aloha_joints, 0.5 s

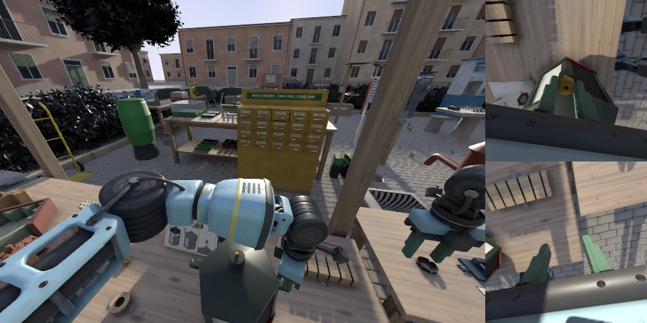R joints 126 76 -109 109 -86 90 42, 414 -434 1043, 0 -2 -100, -18 -98 2, 50. L joints 108 -5 -99 87 93 -81 155, 380 -107 976, 0 1 -100, -89 45 1, 25. Torso joints 484. Base. Camera 148 4 1435, 88 3 -47, 4 -100 0
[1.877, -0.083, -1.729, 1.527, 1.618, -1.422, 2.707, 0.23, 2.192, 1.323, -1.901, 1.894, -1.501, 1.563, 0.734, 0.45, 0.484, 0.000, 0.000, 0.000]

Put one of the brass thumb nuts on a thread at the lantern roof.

[1.862, -0.084, -1.740, 1.522, 1.603, -1.411, 2.706, 0.17, 2.191, 1.323, -1.901, 1.893, -1.501, 1.562, 0.734, 0.45, 0.484, 0.000, 0.000, 0.000]
